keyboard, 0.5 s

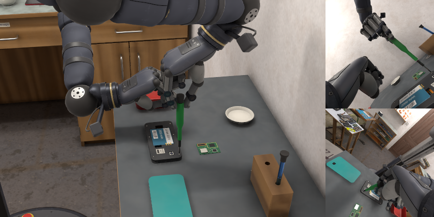R 32 466 720, -4 100 2, -98 -3 -20, 2, tips 16 35 124, 17 59 125, 6 45 63, -10 43 56, -22 42 50. L 33 530 831, 85 49 19, -51 86 6, 0, tips 21 -44 80, 18 -48 125, 6 -43 74, -10 -40 67, -22 -39 60. Base. Camera 1489, 0 56 83, 100 1 0

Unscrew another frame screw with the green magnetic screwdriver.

R> r6 e23 x2
